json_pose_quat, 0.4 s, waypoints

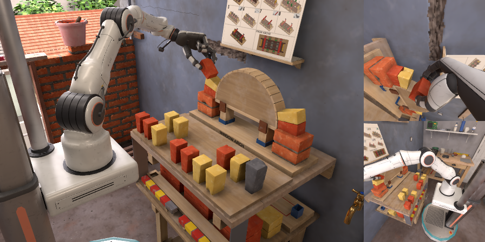R 744 228 299, 1 -79 -61, 100 -2 5, 50, tips 23 30 177, 33 101 178, 9 101 178, -15 61 80, -31 60 72. Base. Camera -155 -823 709, 52 72 -46, 81 -58 -1
{"arm": {"position": [0.744, 0.228, 0.299], "rotation": [0.323, 0.651, 0.619, -0.298], "gripper": 0.050, "thumb": [0.023, 0.030, 0.177], "index": [0.033, 0.101, 0.178], "middle": [0.009, 0.101, 0.178], "ring": [-0.015, 0.061, 0.080], "little": [-0.031, 0.060, 0.072]}, "base": [0.000, 0.000, 0.000]}

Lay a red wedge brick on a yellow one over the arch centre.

{"arm": {"position": [0.786, 0.220, 0.277], "rotation": [0.369, 0.605, 0.601, -0.368], "gripper": 0.035, "thumb": [0.025, 0.060, 0.169], "index": [0.032, 0.084, 0.174], "middle": [0.008, 0.087, 0.173], "ring": [-0.015, 0.062, 0.079], "little": [-0.031, 0.059, 0.072]}}
